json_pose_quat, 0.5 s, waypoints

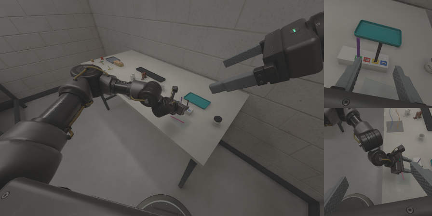R 388 -79 423, 35 69 -64, 92 -37 10, 110. L 609 -11 113, 74 -42 -53, -51 -86 -2, 56. Camera 130 16 539, 71 14 -70, 19 -98 0
{"right": {"position": [0.388, -0.079, 0.423], "rotation": [0.198, -0.738, -0.525, -0.375], "gripper": 0.110}, "left": {"position": [0.609, -0.011, 0.113], "rotation": [0.121, 0.842, -0.232, 0.472], "gripper": 0.056}}

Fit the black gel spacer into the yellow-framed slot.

{"left": {"position": [0.603, -0.008, 0.121], "rotation": [0.120, 0.843, -0.232, 0.471]}}
